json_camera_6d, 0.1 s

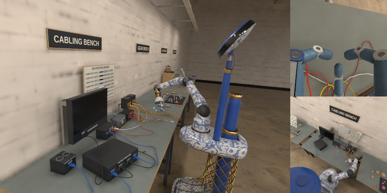R 154 148 1772, 11 94 -33, -73 -15 -67, 24, tips 0 -20 133, 17 10 133, -17 10 133. Base. Camera 702, 6 -97 -24
{"arm": {"position": [0.154, 0.148, 1.772], "rotation": [0.676, -0.316, -0.666, -0.729, -0.149, -0.669], "gripper": 0.024, "thumb": [0.000, -0.020, 0.133], "index": [0.017, 0.010, 0.133], "middle": [-0.017, 0.010, 0.133]}, "base": [0.000, 0.000, 0.000]}

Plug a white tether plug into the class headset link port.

{"arm": {"position": [0.180, 0.153, 1.796], "rotation": [0.761, -0.332, -0.558, -0.618, -0.107, -0.779], "gripper": 0.024, "thumb": [0.000, -0.020, 0.133], "index": [0.018, 0.011, 0.133], "middle": [-0.017, 0.010, 0.133]}, "base": [0.000, 0.000, 0.000]}
